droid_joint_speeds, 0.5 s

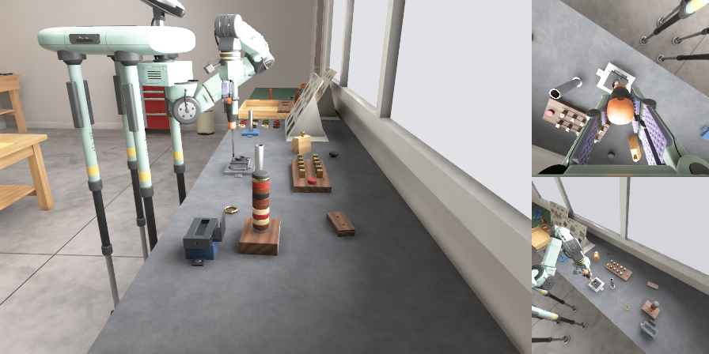R joints -37 118 55 118 -131 -104 -136, 490 -184 214, 0 0 -100, -66 75 0, 31. Torso joints 600. Base. Camera 877 -1285 417, -22 91 -36, 97 24 0

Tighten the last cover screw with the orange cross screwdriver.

[0.23, -0.29, -0.11, 0.00, 0.16, -0.25, 1.89, 0.82, 0.004, 0.000, 0.000, 0.000]
